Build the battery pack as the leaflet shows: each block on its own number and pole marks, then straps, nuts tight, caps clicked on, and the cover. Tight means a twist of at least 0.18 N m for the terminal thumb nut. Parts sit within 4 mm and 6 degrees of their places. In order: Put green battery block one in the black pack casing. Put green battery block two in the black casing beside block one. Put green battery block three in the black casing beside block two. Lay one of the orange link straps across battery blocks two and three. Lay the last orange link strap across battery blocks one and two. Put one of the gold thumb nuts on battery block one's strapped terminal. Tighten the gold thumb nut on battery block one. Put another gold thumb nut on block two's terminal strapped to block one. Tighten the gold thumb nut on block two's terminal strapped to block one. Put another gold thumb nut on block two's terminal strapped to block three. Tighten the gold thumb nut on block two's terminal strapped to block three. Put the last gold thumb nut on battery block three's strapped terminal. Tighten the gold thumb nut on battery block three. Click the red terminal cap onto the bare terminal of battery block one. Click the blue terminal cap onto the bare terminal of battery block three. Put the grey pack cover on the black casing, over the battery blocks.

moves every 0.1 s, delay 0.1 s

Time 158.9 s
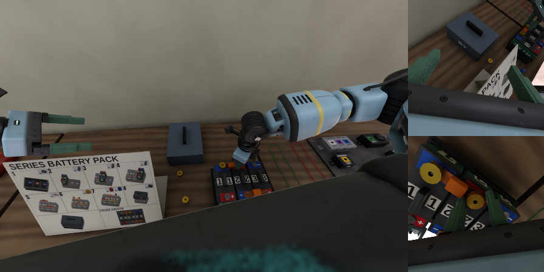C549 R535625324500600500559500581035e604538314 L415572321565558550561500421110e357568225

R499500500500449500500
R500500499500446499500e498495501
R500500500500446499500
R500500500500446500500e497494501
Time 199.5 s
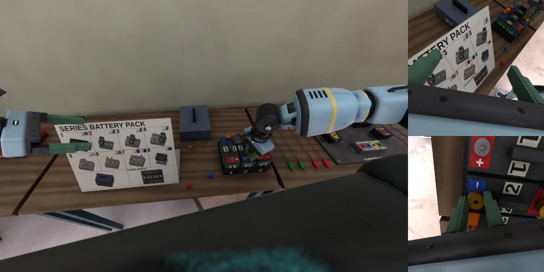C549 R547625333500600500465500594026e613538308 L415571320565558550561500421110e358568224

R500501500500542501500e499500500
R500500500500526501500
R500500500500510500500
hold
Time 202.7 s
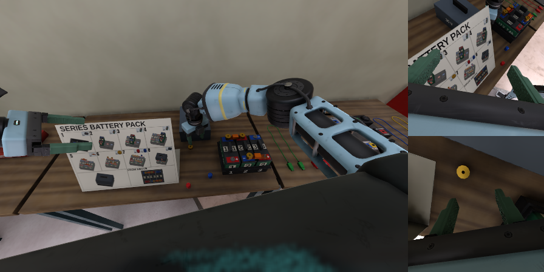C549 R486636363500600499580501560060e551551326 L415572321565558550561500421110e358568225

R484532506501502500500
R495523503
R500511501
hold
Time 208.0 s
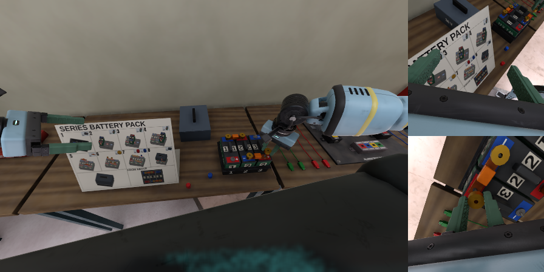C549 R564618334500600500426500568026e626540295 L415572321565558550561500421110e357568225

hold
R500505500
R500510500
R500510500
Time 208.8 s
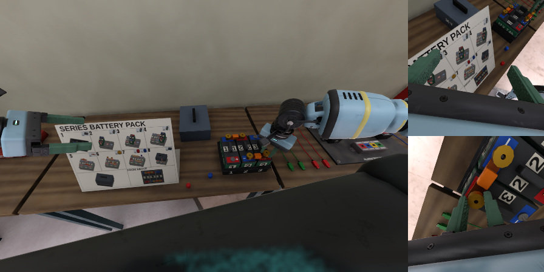C549 R564622334500600500426500567026e626541295 L415572321565558550561500421110e358568225

R502503502
R501504501500500500500
R500505500
R500505500
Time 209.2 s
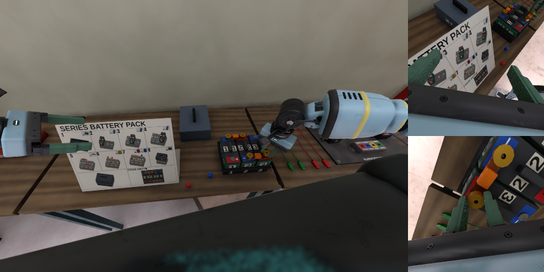C549 R564622335500600500426500567026e626541296 L415572321565557550561500421110e358568225

hold
hold
hold
R500501500500508500500
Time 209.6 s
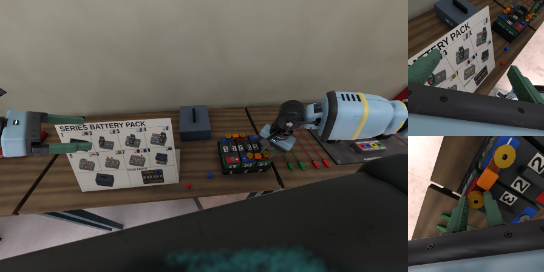C549 R564623334500600500426500567026e626541296 L415572321565557550561500421110e358568225

R500503500500515500500e499498501
R500504500500518500500
R500503501500521500500
R501503501500534501500
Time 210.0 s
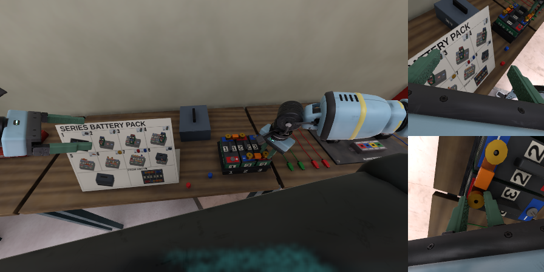C549 R564624335500600500439500579026e625541296 L415572321565557550561500421110e358568225

R501503501500548501500
R501503500500554501500e500501500
R501503500500556500500
R501503500500556500500
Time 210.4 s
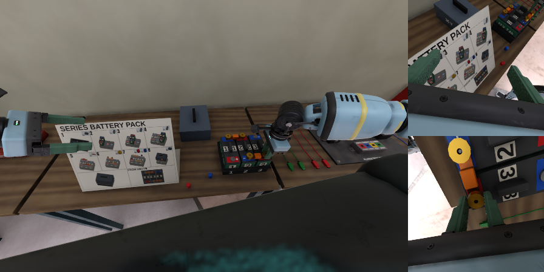C549 R564624335500600500509500600026e625542296 L415572321565558550561500421110e358568225

R501504500500551501510
R501505500500525501508
R501506500500495500500e498498502
R501506500500472499500
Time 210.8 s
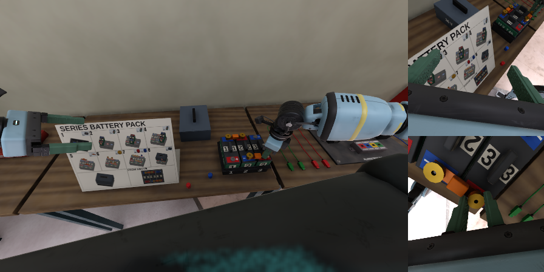C549 R564624335499600501557500582026e626543296 L415572321565557550561500421110e358568225

R501506500499458499500
R501506500499453499500
R500502501500452500500
R500499500501452500500e498496501
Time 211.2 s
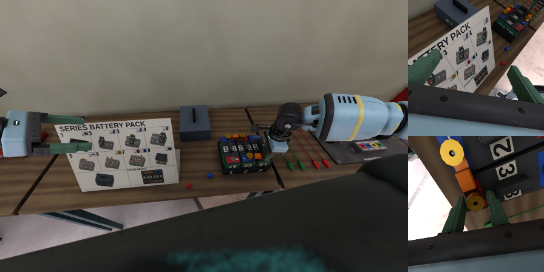C549 R564625334500600500499500600034e625542296 L415572320565558550561500421110e357568224

R500499500500452500500
R499499500500452500500
R500501500500459500483
R500500500500494500500
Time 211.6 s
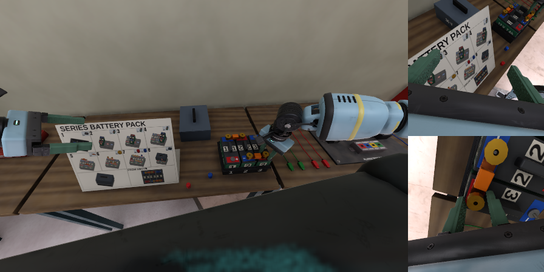C549 R564625335500600500440500580034e625542297 L415572321565558550561500421110e358568225

R500500500500533500500
R500500500500551500500e499499501
R500500501500553500500
R500500501500554501500
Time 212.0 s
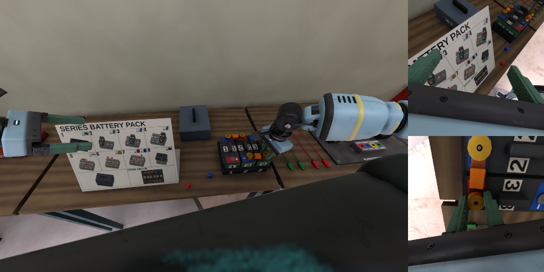C549 R564625335500600500474500597025e625542296 L415572321565558550561500421110e358568225

R500500501500554501500
R500500501500554500500e500500500
R500500501500547500510
R500500501500509500509
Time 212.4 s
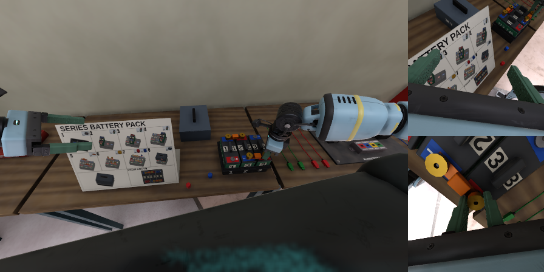C549 R564626335500600500551500586025e625543296 L415572321565557550561500421110e357568225

R500500501500468500500
R499500499500450500500e500497501
R500500499500446500500
R500500500500446499500
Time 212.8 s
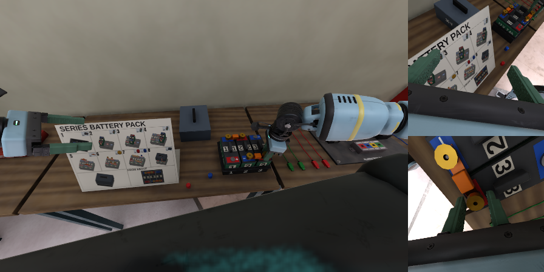C549 R564625334500600500510500600034e625542296 L415572320565558550561500421110e358568224

R500499501500446500500e500497500
R500500500500446500500
R500500500500453500482
R500501499500491500500
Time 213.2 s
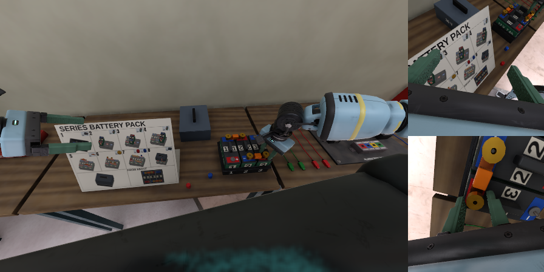C549 R564625335500600500435500576034e625541296 L415571320565558550561500421110e357568224

R500500500500532500500e500499500
R500500500500550500500
R500500500500554500500
R500500501500554501500e500501500
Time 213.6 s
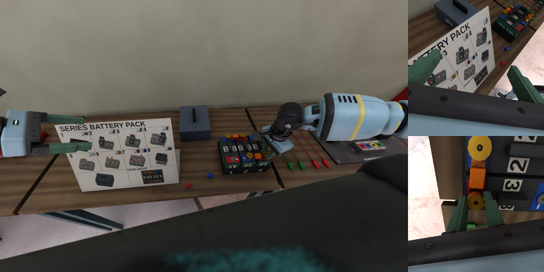C549 R564625335500600500474500596026e625542296 L415572321565558550561500421110e357568225

R499500501500554501500
R499500501500554500500
R500500501500547500510
R500500501500509500508e500498500
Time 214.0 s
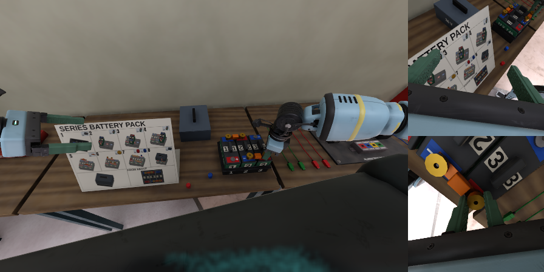C549 R564625334500600500551500586027e625542296 L415571320565558550561500421110e357568225

R500500500500468500500
R499500500500449500500
R500501499500446500500e500498500
R500500500500447500500
